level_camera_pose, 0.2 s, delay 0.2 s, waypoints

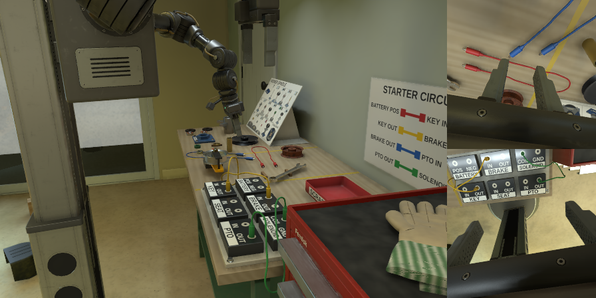R 72 34 756, 0 100 0, 29 0 -96, 110. L 45 334 1326, 21 98 4, -20 0 98, 34. Base. Camera 454, -1 29 96, 100 3 0
R518508439500600500529500404110 L511583582521598504480500598034 B500500500

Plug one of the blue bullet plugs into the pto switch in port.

L512589590526596497512500599034
